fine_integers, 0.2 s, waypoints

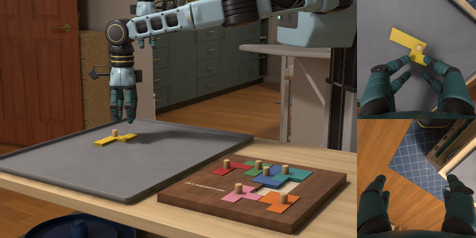R 517 -212 1029, 1 -1 -100, 0 100 -1, 112, tips 19 -66 131, 19 66 131, -19 66 131, -19 -66 131. L 599 184 871, -1 0 -100, -19 -98 1, 24, tips 19 20 131, 19 -20 131, -19 -20 131, -19 19 131. Base. Camera 609 1587 1188, -11 -97 -23, -99 11 -1
51677,-21248,102889,0,31330,-196,11170,1858,-6587,13115,1857,6573,13120,-1857,6573,13120,-1857,-6572,13121,59903,18395,87084,31217,-3050,-88,2440,1853,2046,13103,1857,-2014,13113,-1857,-1979,13107,-1857,1943,13066,0,0,0

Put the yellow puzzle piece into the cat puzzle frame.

51654,-21187,102905,2,31333,-181,11170,1858,-6583,13117,1857,6567,13123,-1857,6567,13123,-1857,-6567,13123,60182,18034,87039,31232,-3067,54,2441,1852,2105,13094,1857,-2025,13108,-1857,-1949,13123,-1857,1952,13060,12,-17,3
